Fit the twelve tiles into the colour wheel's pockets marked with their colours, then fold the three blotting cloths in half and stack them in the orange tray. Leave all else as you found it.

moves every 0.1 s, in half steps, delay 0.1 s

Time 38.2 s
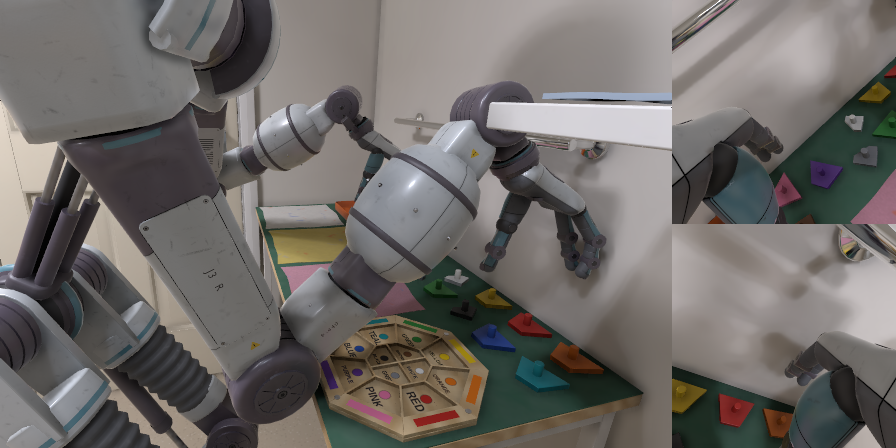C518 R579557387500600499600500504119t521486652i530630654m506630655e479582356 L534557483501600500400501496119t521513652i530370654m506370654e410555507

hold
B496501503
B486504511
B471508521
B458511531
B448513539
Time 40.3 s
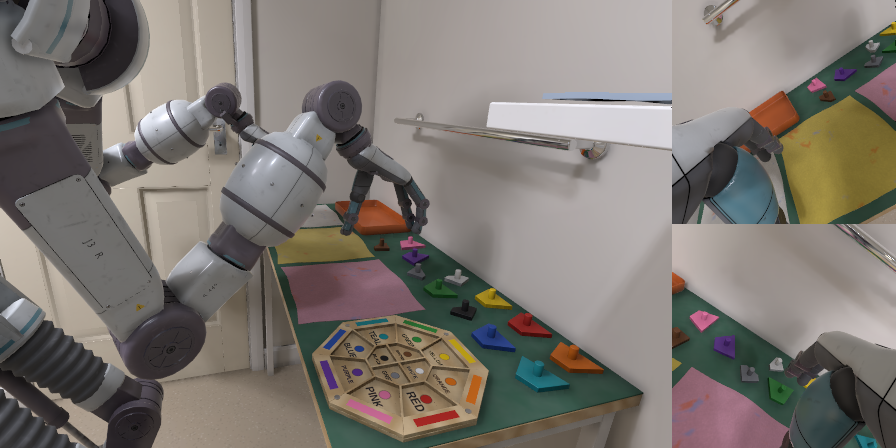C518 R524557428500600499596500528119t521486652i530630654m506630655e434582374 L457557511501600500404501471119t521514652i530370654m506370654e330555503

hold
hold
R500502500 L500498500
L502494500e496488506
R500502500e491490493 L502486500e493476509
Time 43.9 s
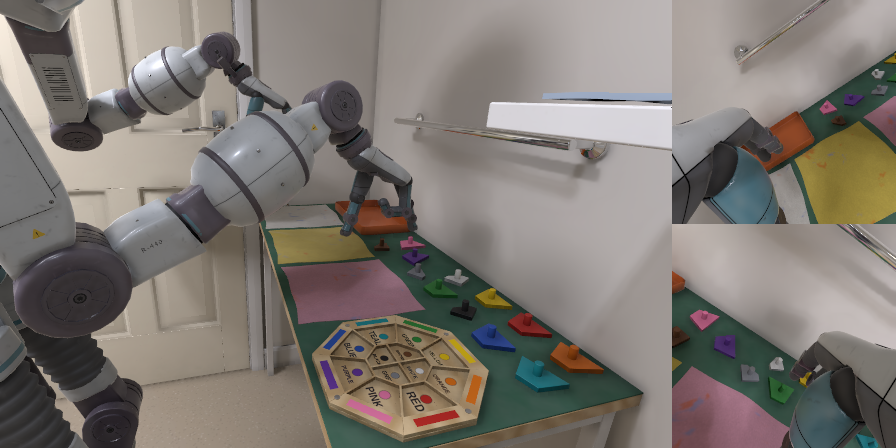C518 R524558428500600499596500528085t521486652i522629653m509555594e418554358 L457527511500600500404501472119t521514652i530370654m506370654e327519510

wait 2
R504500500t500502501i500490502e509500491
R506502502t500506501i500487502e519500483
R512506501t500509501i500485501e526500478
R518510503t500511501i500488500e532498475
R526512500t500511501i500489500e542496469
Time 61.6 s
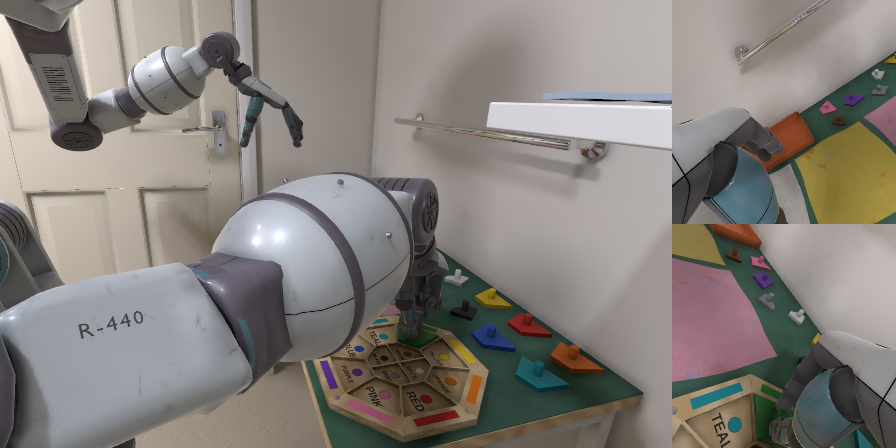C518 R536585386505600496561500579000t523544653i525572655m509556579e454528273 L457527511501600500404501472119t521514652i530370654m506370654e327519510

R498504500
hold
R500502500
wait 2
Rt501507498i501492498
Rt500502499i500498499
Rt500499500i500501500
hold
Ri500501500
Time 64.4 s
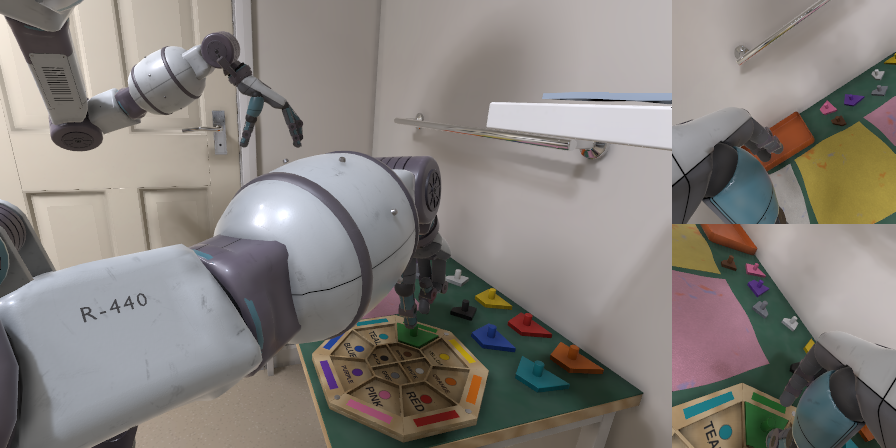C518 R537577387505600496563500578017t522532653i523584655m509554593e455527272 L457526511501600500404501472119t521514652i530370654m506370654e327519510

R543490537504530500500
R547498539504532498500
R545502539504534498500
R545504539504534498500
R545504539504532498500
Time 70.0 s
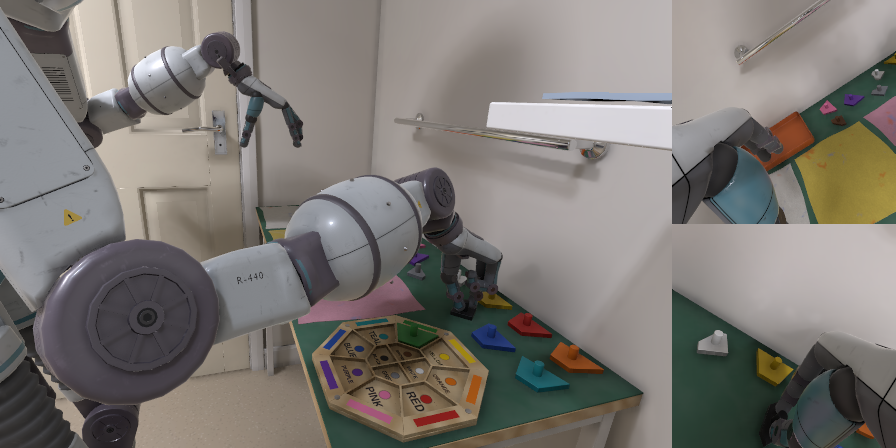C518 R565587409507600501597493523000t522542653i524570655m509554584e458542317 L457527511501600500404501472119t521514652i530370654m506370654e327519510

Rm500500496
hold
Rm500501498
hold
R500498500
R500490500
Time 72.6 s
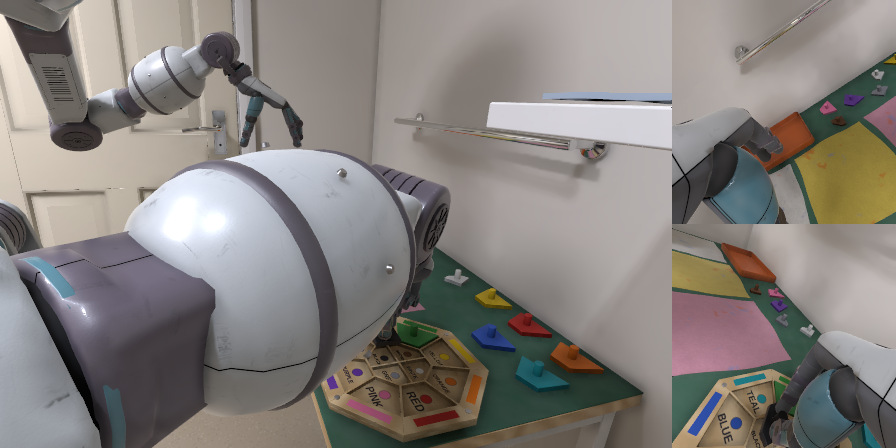C518 R522577373494599511550493586000t521542653i524570655m509555579e447515253 L457527511501600500404501472119t521514652i530370654m506370654e327519510

R500516500
R500508502500500502500
hold
hold
hold
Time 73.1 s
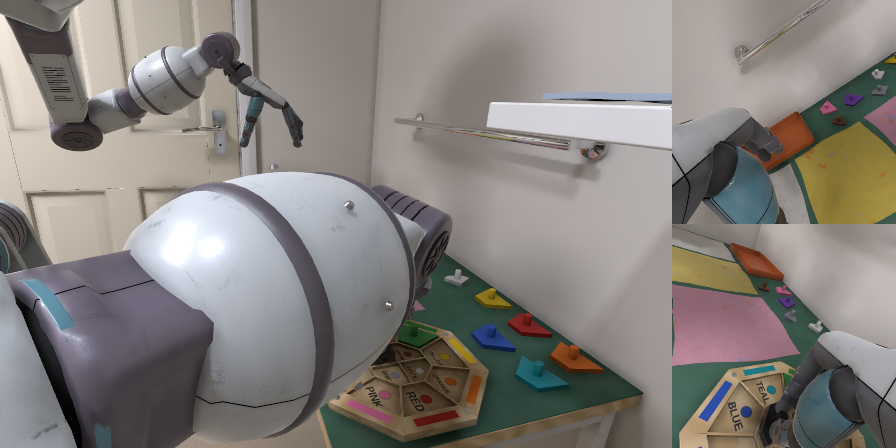C518 R521582372492599511548494587000t521542653i524570655m509555579e447515253 L457527511501600500404501472119t521514652i530370654m506370654e327519510

hold
R500502502498504500500
R500504506496504500500
R501506508494504498500
R502506504496504498500
R500508500
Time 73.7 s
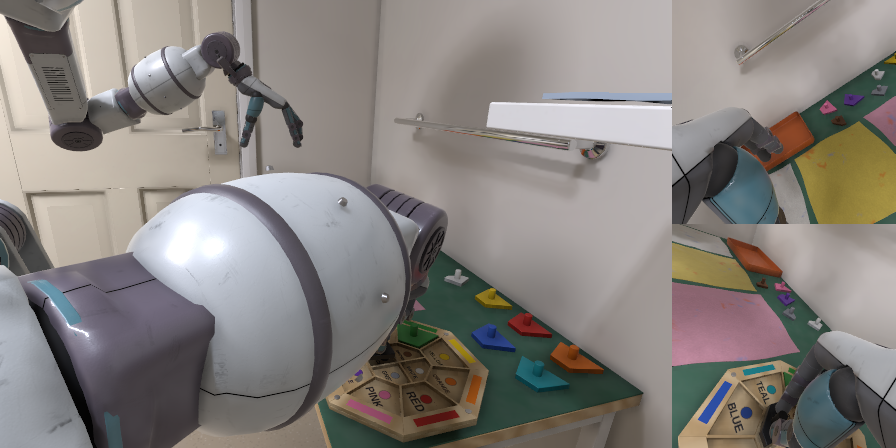C518 R521582373493599509551496586000t521542653i524570655m509555579e447517254 L457527511501600500404501472119t521514652i530370654m506370654e327519510

R500508500
R500508500
R502506500
R504504498
R504502498
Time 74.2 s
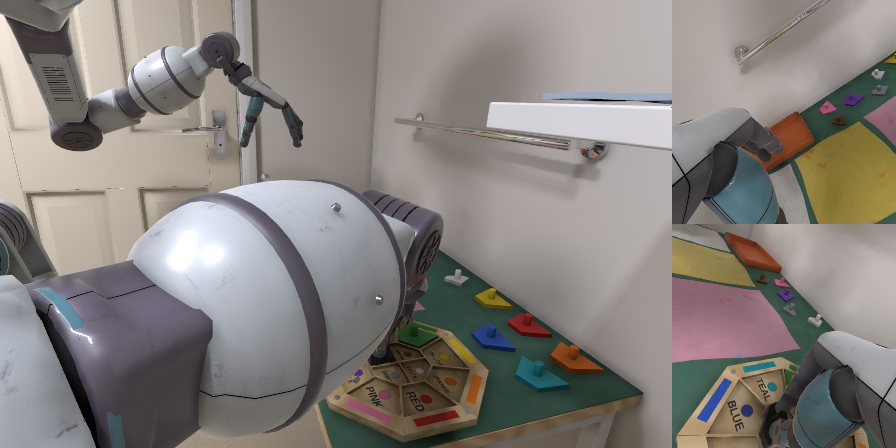C518 R521584373493599508551496586000t521542653i524570655m509555579e447518255 L457527511501600500404501472119t521514652i530370654m506370654e327519510

R506500496
R504500498498500498500
R500502500498500494500
R496506502495500490500
R494506502495500490500
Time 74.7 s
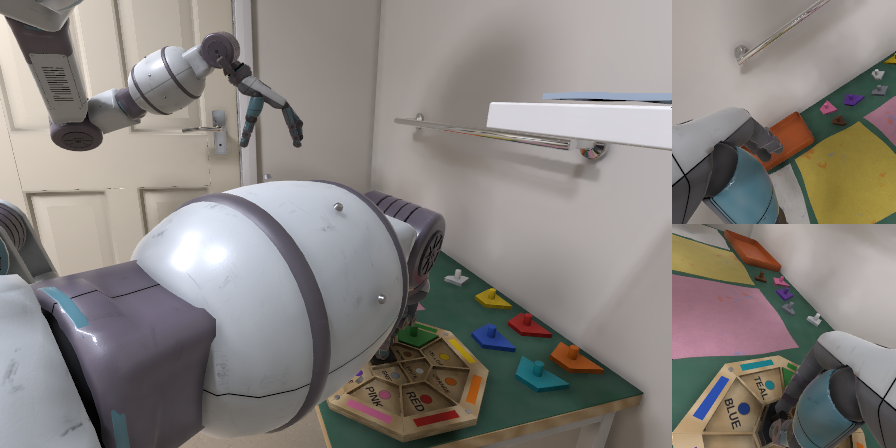C518 R522585373495600507551496586000t522542653i524570655m509555579e447518255 L457527511501600500404501472119t521514652i530370654m506370654e327519510

R494506502493500490500
R496506502493500490500
R496504502495500492500
R498502500
hold
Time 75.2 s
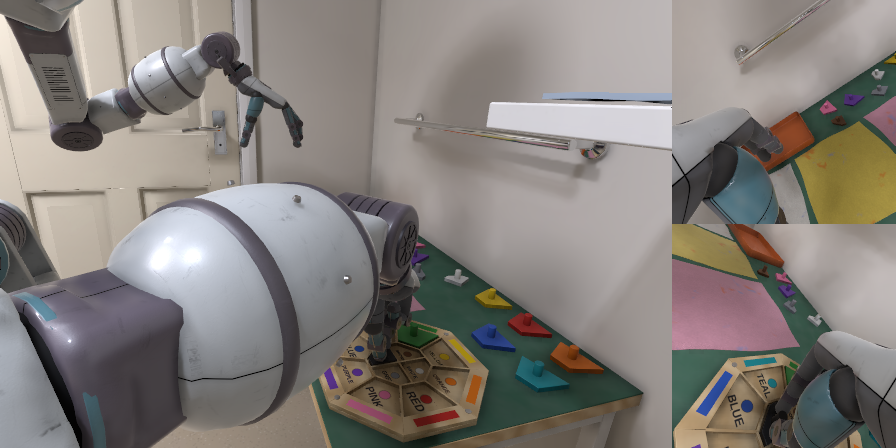C518 R521586373503600502551496586000t522542653i525570655m509555579e444520255 L457527511501600500404501472119t521514652i530370654m506370654e327519510

hold
Rt501505499i501495499
Rt499500500i500499500
Rt500499500i500501500
hold
Rt500499500i500501500
Rt500498500
Rt500494500i499505499m500500501
Rt500489500i498512499m500498504
Rt500488500i498512499m500499509
Rt500489501i499507500m500499507
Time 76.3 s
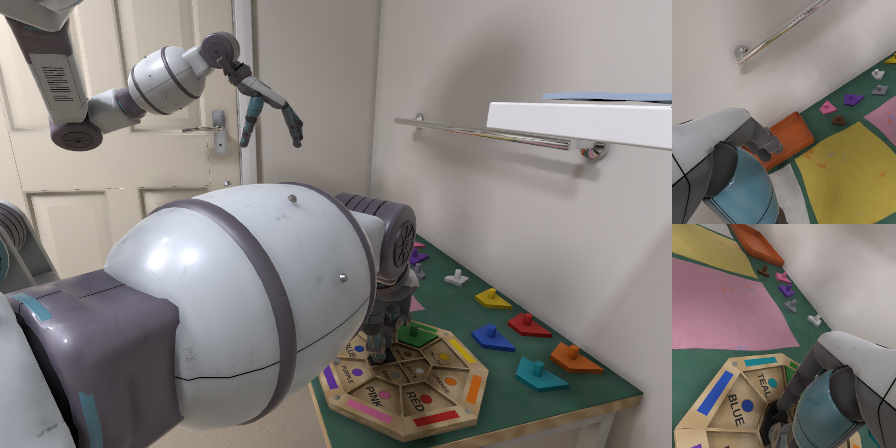C518 R521586373504600502551496586008t521537652i524576654m509554580e444520255 L457527511501600500404501472119t521514652i530370654m506370654e327519510

Rt501492501i500501501
Rt500498501m500500503
Rt500504500
Rt500507500m500500503
Rt500506500m500500503
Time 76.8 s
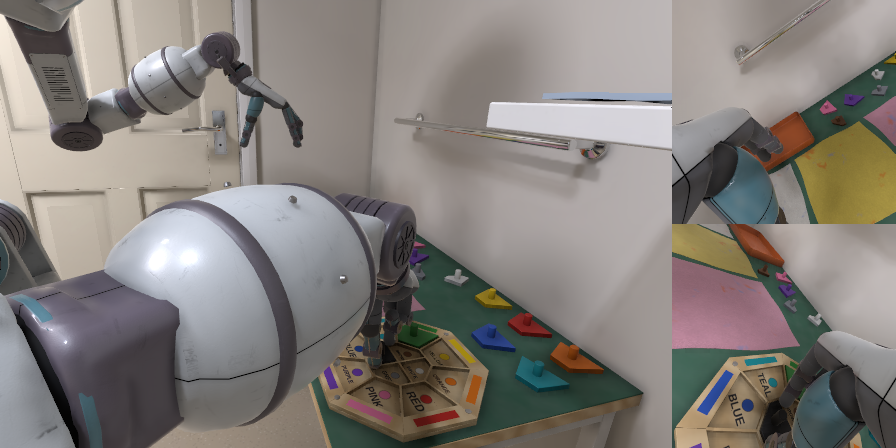C518 R521586373504600502551496586020t521527653i523583655m509553589e444520255 L457527511501600500404501472119t521514652i530370654m506370654e327519510

hold
Rm499501502
hold
hold
Rm500501501e492508505
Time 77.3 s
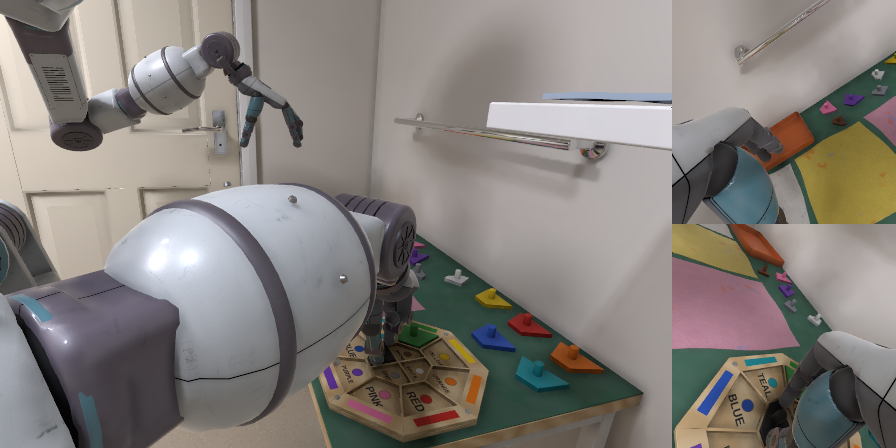C518 R521586373504600502551496586015t522533653i523583655m508554592e444520255 L457527511501600500404501472119t521514652i530370654m506370654e327519510

Re477526516
Re464540525
R498502502e458546531
R500500502e457546535
Re462538533
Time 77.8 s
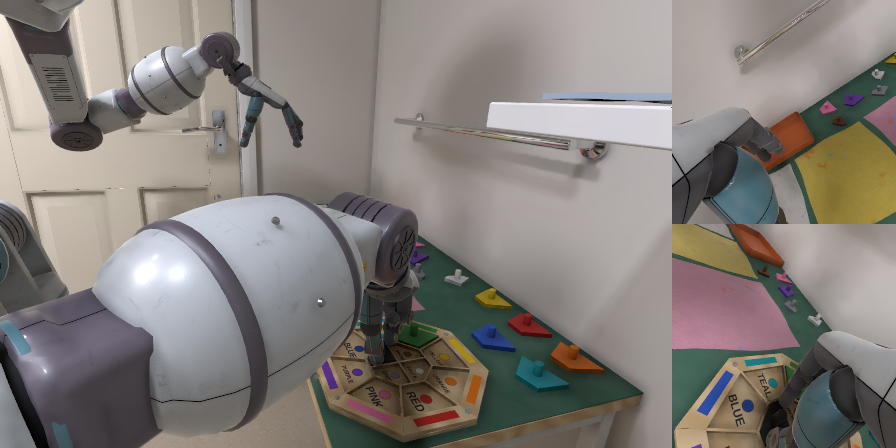C518 R521586373503600503551496586015t522533653i523583655m508555593e437527260 L457527511501600500404501472119t521514652i530370654m506370654e327519510

hold
hold
hold
hold
hold
R500490500
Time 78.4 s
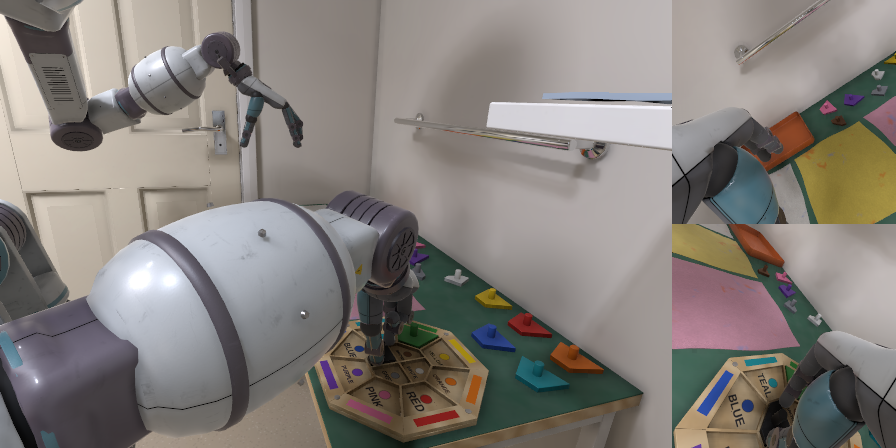C518 R521586373504600502551496586015t521533653i523583655m508555593e433532264 L457527511501600500404501472119t521514652i530370654m506370654e327519510

R500480500
R502462500
R506450498500504500500
R526458494500516500500e503506510
R542478493500528500500i500501500e496522528
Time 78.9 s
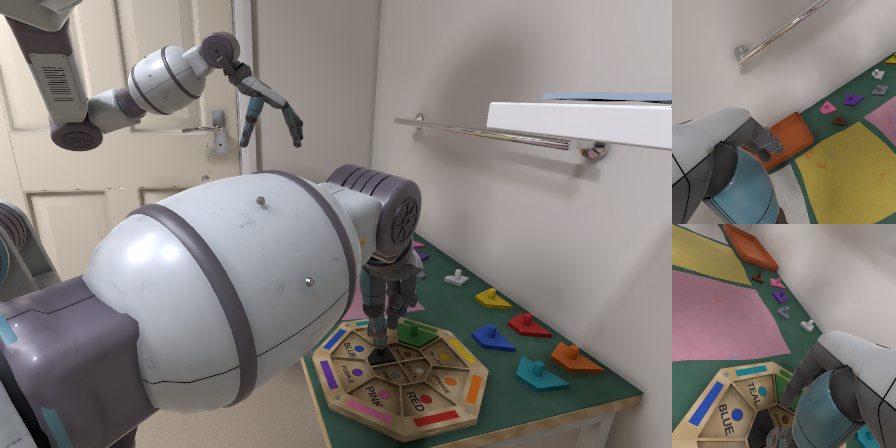C518 R522577373504600502553496585015t521533653i523583655m508555593e434530263 L457527511501600500404501472119t521514652i530370654m506370654e327519510

R550494492500534500500t500499500
R552500492500536500500
R552502492500536500500
R554502492500536498500t500499500
R554502492500536498500
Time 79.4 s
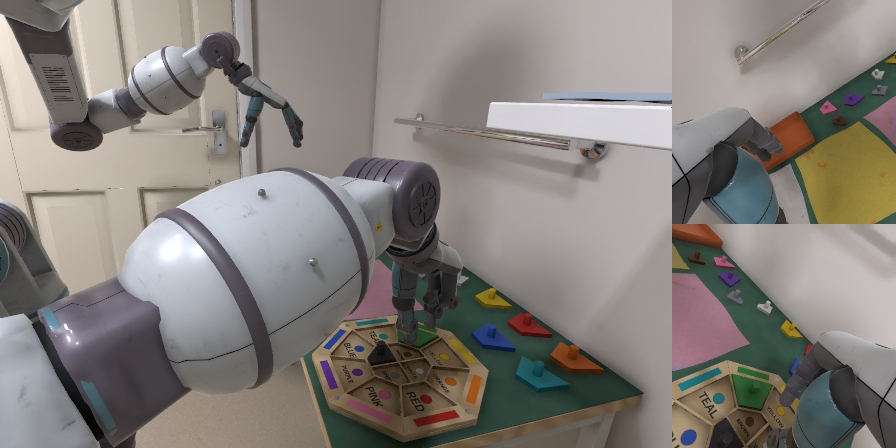C518 R535576371504600502577496564016t521532653i523583655m508555593e433537272 L457527511501600500404501472119t521514652i530370654m506370654e327519510

R554502492500536498500
R554502494500534498500
R552504494500534498500
R552504492498536498500
R552502492498536498500
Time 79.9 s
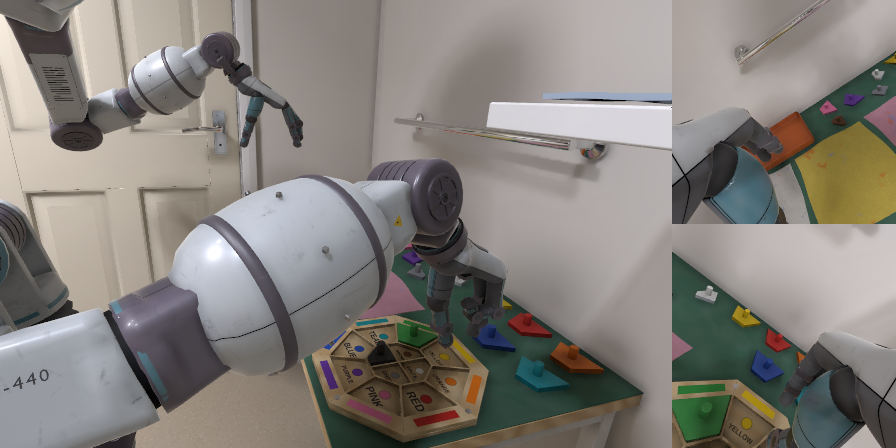C518 R549577368504600502593495536017t521532653i523584655m508555593e434543285 L457527511501600500404501472119t521514652i530370654m506370654e327519510

R554502492500536498500
R554502492500536498500
R554502492498536500500
R554502494498536498500
R554502494500536498500
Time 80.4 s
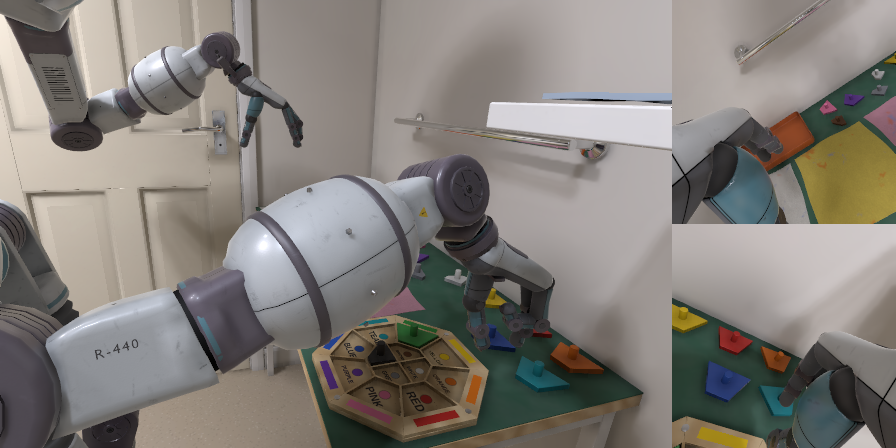C518 R563577366504600500600496504017t521532653i523584655m508555593e439547301 L457527511501600500404501472119t521514652i530370654m506370654e327519510

R552504494500534498500
R550504494498530498500
R546506497498524498500
R534510501498514500500
R522510504
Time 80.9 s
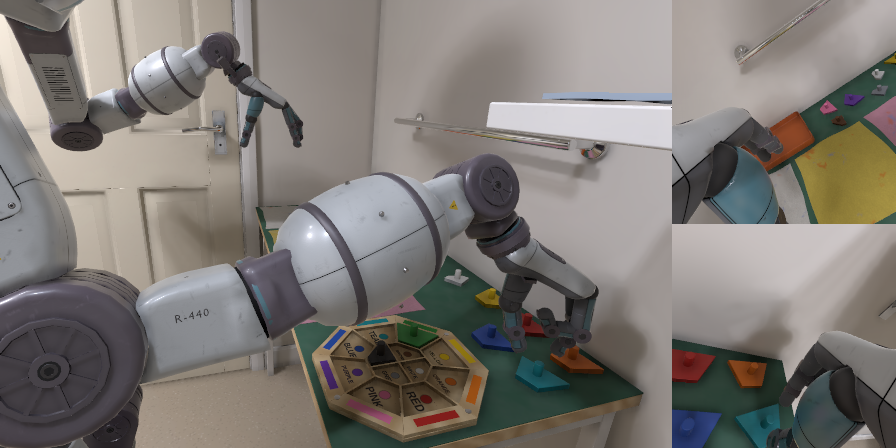C518 R576578364505600499597495478017t521532653i523584655m508555593e446547316 L457527511501600500404501472119t521514652i530370654m506370654e327519510

R510508503500502498500
hold
hold
hold
hold
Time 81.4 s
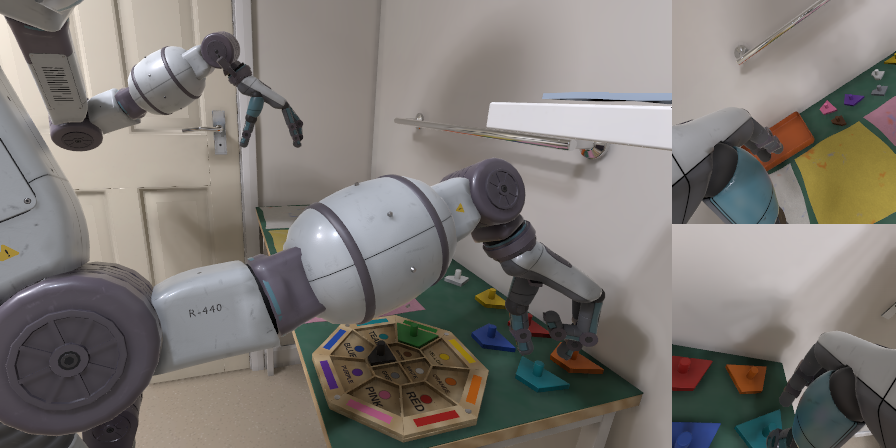C518 R578579365505600499597495476017t521532653i523584655m508555593e448547318 L457527511501600500404501472119t521514652i530370654m506370654e327519510

R500504500
R500506500
R500508498
R500510498
R500512500
R498512500
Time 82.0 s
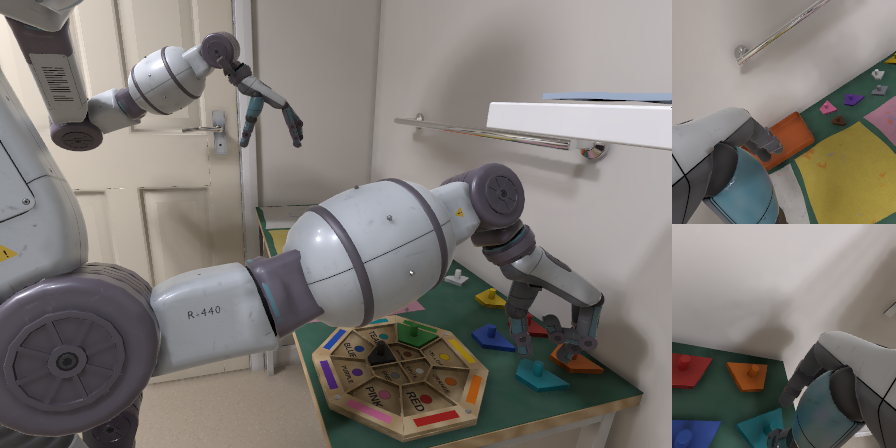C518 R578581364505600499597495476017t521532653i523584655m508555593e448547318 L457527511501600500404501472119t521514652i530370654m506370654e327519510

R498510500498500500500
R500512498
R500512500
R500512498
R498512498
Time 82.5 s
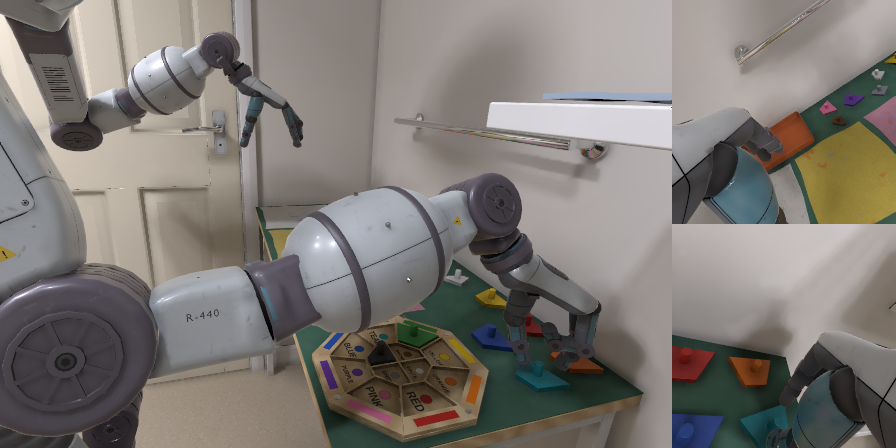C518 R578584364505600498597494476017t521532653i523584655m508555593e447547318 L457527511501600500404501472119t521514652i530370654m506370654e327519510

R500510498
R500510500
R500506500
hold
hold
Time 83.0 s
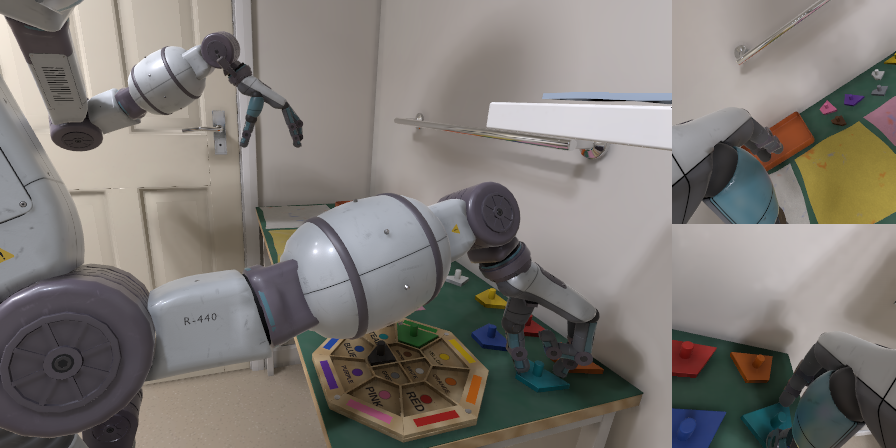C518 R578587364505600498597494476017t521532653i523584655m508555593e447548318 L457527511501600500404501472119t521514652i530370654m506370654e327519510

hold
Rt500505500i500495500
Rt500506500i500493500
Rt500506500i500493500
Rt500505500i501493500
Rt500505500i501493500
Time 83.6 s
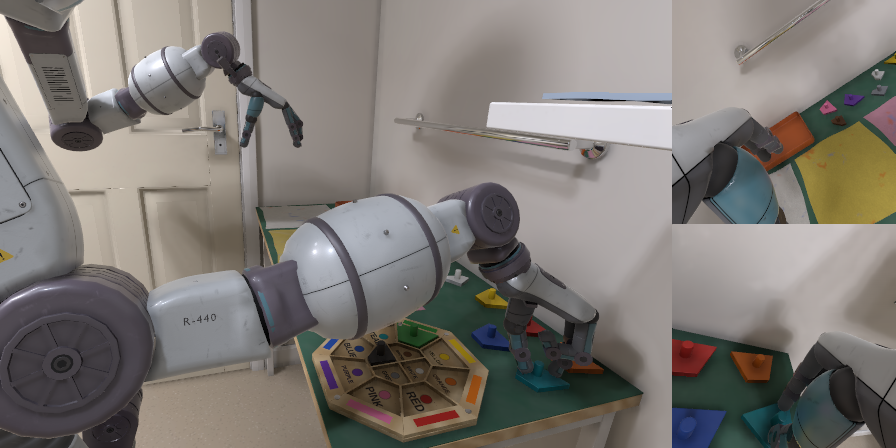C518 R578587364505600498597494476008t521538653i523577655m508555593e447548318 L457527511501600500404501472119t521514652i530370654m506370654e327519510

Rt500505500i501493500
Rt500505500i501493500
Rt500502499i500496499
Rt501506498i501492497m500500498
Rt501511496i502489495m500499496
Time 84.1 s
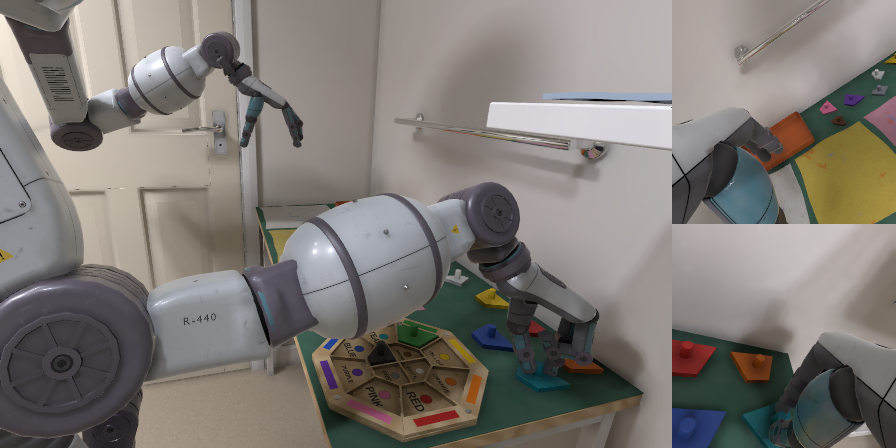C518 R578587364505600498597494476001t521541654i524570656m508555593e447548318 L457527511501600500404501472119t521514652i530370654m506370654e327519510

Rt501513496i502488495
Ri502488496m500500496
Rm500500496
Rt502512497m500500496
Rm500500496
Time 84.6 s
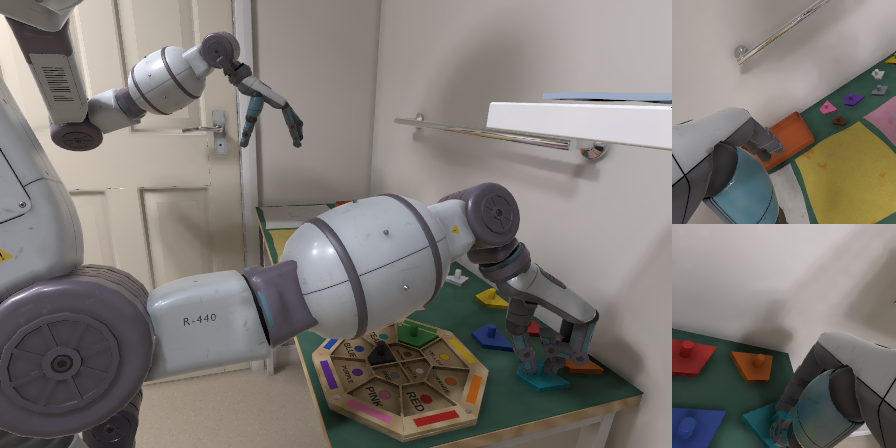C518 R578587364505600498597494476000t521542653i524570655m508554587e447548318 L457527511501600500404501472119t521514652i530370654m506370654e327519510

hold
Rm500500496
hold
Rm500500496
hold
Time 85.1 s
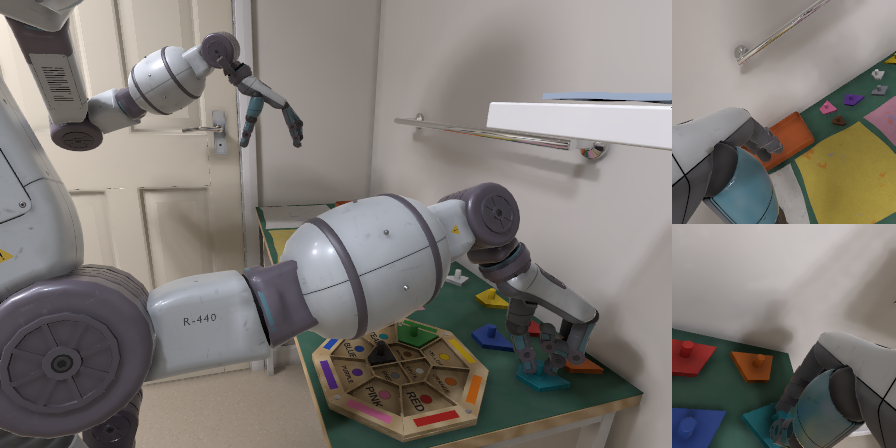C518 R578587364505600498597494476000t521542653i524570655m508554581e447548318 L457527511501600500404501472119t521514652i530370654m506370654e327519510

Rm500501498
R500496500
R500488500
R500474500
R500456500e511494491
